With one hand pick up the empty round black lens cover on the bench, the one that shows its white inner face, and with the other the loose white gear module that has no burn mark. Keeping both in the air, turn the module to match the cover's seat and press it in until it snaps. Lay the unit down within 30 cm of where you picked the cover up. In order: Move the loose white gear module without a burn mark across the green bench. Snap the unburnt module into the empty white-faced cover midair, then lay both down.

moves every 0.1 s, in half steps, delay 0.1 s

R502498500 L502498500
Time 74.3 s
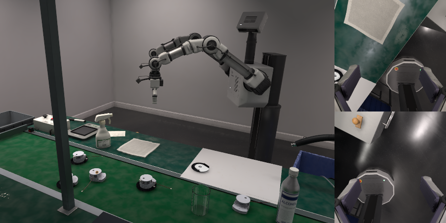C518 R477600726500600500493500600096e552519731 L485601602500600500493500600096e560519607

R502504500 L502504500
R504516500e494528499 L504516500e494528501
R504534500e494544501 L504532500e494544501
R502548500e494556501 L502548502e494556501
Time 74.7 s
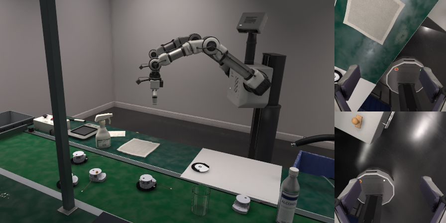C518 R477604726500600500493500600096e552523731 L485605602500600500493500600096e560523607

R502552500e492556499 L500552502e492556501
R502548500e492554501 L502548500e492554501
R504540500e494550501 L504540500e494550499
R504536500e494550501 L504536500e496548498
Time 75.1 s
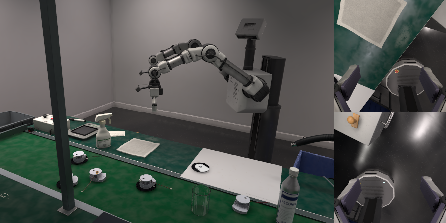C518 R477614726500600500493500600096e551532731 L485615602500600500493500600096e559532607

R504536502e494550501 L504536500e494550501
R502528502e496548500 L502528500e496548500
Re496532500 L502514500e496532500
hold
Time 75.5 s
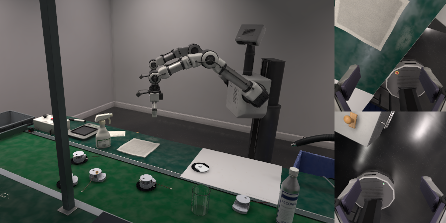C518 R477620726500600500493500600096e552539731 L485621602500600500493500600096e560539607

hold
hold
R502502500
hold
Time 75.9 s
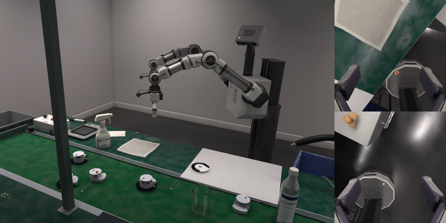C518 R477620726500600500493500600096e552539731 L485621602500600500493500600096e560539607

L511496487498496500500
L527492460496488502500
L544490428494476503500
L556488405492464503500
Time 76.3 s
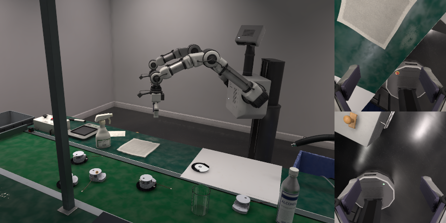C518 R477620726500600500493500600096e552539731 L490620594499600498485502599096e563535602

L563486392488456501500
L566488386484448501500
L566492386482444502500
L565496390482440502500
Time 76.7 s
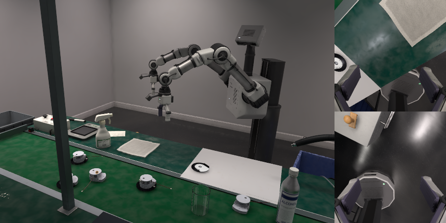C518 R477620726500600500493500600096e552539731 L502618572500599489452510587096e573528587

L563500394482438502500
L559504398480440502500
L557508401480438502500
L556512405480438502500
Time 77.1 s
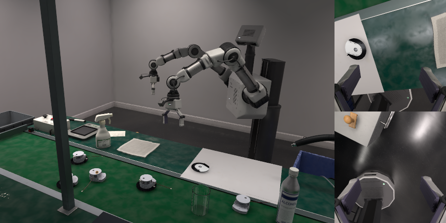C518 R477620726500600500493500600096e552539731 L514619551505598479420517558096e581528572

L556512407480438502500
L554512409480440502500
L556512409480438504500
L556512411480438504500
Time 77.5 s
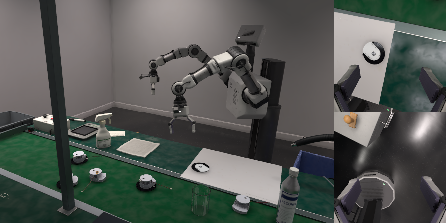C518 R477620726500600500493500600096e552539731 L526622532514595471403520516096e587533559

L556512409482438502500
L556512409482440502500
L556516407480440502500
L558520407480438502500
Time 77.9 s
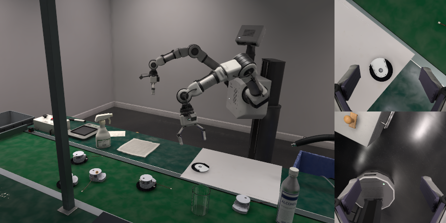C518 R477620726500600500493500600096e552539731 L537625513525592469405517472096e592541547

L560526402480438502500
L561530400480440502500
L563536398482440502500
L565540396482442502500
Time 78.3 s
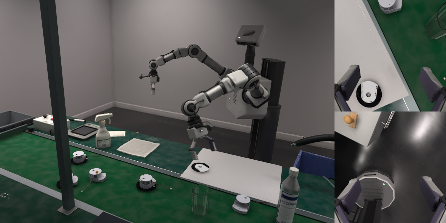C518 R477620726500600500493500600096e552539731 L549632492537589472426510433096e595553538

L565546396482448502500
L567550400484454501500
L565554416488464501500
L561556440492478501500
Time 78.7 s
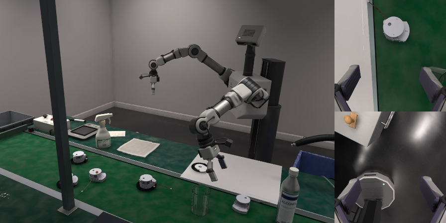C518 R477620726500600500493500600096e552539731 L562643472544587478452503412096e595567532

L545544466494490501500
L525520486
hold
hold
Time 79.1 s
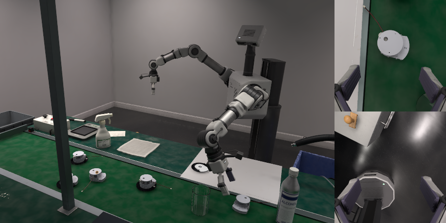C518 R477620726500600500493500600096e551539731 L568649467545587479456500410096e596572530

hold
hold
hold
L504496504
L505494506
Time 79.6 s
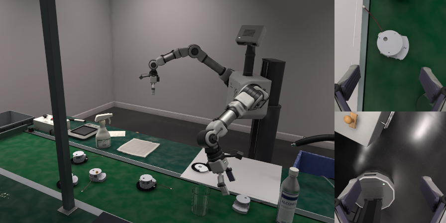C518 R477620726500600500493500600096e551539731 L568649467545587478456500410096e596571530

hold
hold
hold
L524510494
L543520484
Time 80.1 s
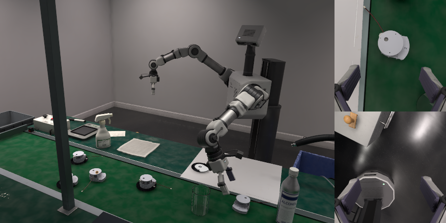C518 R477620726500600500493500600096e551539731 L568649468545587478456500410096e598571529

L554526479
L549522482
L541520486
L531516489
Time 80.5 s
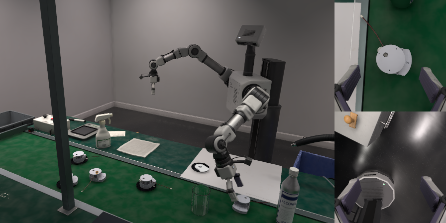C518 R477620726500600500493500600096e551539731 L578655463545587478456500410096e605574525

L518508494
L508500499
hold
L502496504498500500460
